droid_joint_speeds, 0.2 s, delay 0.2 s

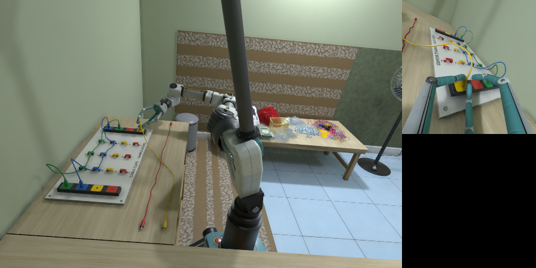R joints 123 123 -101 99 151 -65 14, 455 -555 62, 74 60 -31, 63 -78 -2, 17, tips 0 -16 200, 12 7 200, -13 8 200. Torso joints 141. Base. Camera 466 719 732, -25 -83 -49, -97 24 8

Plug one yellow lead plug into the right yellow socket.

[-0.04, 0.09, 0.21, -0.12, 0.02, -0.27, 0.05, 0.90, 0.000, 0.000, 0.000, 0.000, 0.000, 0.000, 0.000, 0.000, 0.000, 0.000, 0.000, 0.000, 0.00]
